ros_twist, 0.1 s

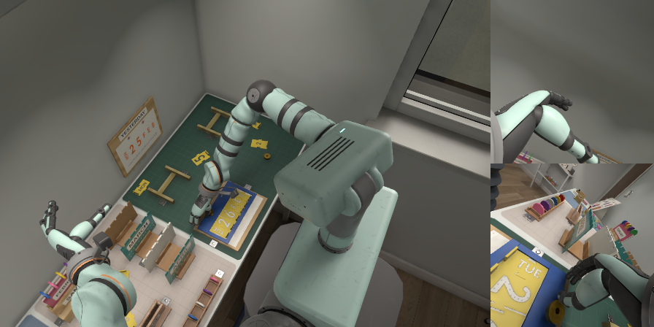R 422 -79 37, 0 0 -100, 27 96 0, 24, tips 15 23 104, 20 59 106, 6 59 106. L 452 204 587, 44 -85 -28, -89 -45 -1, 81, tips 13 10 103, 18 -89 104, 3 -89 105. Base. Camera 38 335 1196, 26 -49 -83, -88 -47 0

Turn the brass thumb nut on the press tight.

right_twist: {linear: {x: 0.026, y: -0.056, z: 0.001}, angular: {x: 0.00, y: 0.00, z: 0.00}}
right_gripper: {position: 0.025}
right_thumb: {thumb_x: 0.000, thumb_y: 0.000, thumb_z: 0.000}
right_index: {index_x: 0.000, index_y: 0.000, index_z: 0.000}
right_middle: {middle_x: 0.000, middle_y: 0.000, middle_z: 0.000}
left_twist: {linear: {x: 0.003, y: -0.002, z: -0.001}, angular: {x: 0.00, y: 0.00, z: 0.00}}
left_gripper: {position: 0.081}
left_thumb: {thumb_x: 0.000, thumb_y: 0.000, thumb_z: 0.000}
left_index: {index_x: 0.000, index_y: 0.000, index_z: 0.000}
left_middle: {middle_x: 0.000, middle_y: 0.000, middle_z: 0.000}
cmd_vel: {linear: {x: 0.000, y: 0.000}, angular: {z: 0.00}}
